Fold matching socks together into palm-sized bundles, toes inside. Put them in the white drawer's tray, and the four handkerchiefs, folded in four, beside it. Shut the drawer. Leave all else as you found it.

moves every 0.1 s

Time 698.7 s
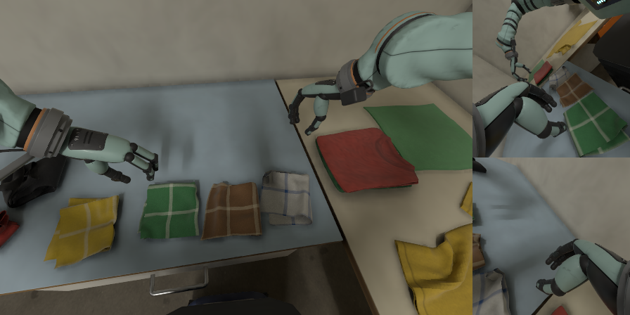C555 R536575325490598482451511586030t512518604i518560605m503560605e609508269 L457576293514599502402514483030t512482604i518440605m503440606e370539247 E495538

R500499499
hold
B497504500
B491511501
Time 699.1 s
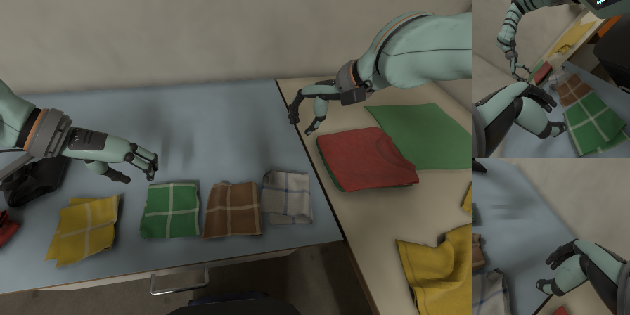C555 R536575325489598482451511586030t512518604i518560605m503560605e609508269 L457576293513599502402514483030t512482604i518440605m503440606e370539246 E495538

B485518502
B480525503
B475533504
B470539505
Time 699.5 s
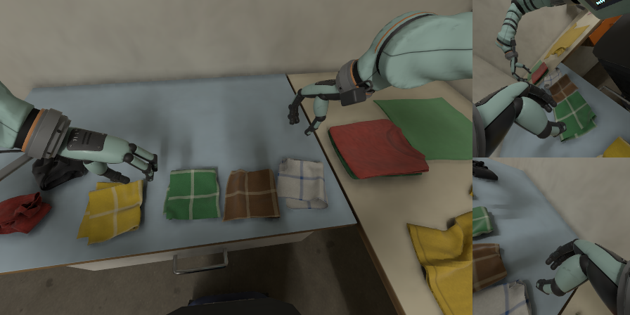C555 R536575325490598482451510586030t512518604i518560605m503560605e611508270 L457576293514599502402514483030t512482604i518440605m503440606e372539248 E495538

B466543505
B462547505
B460550505
B459552506
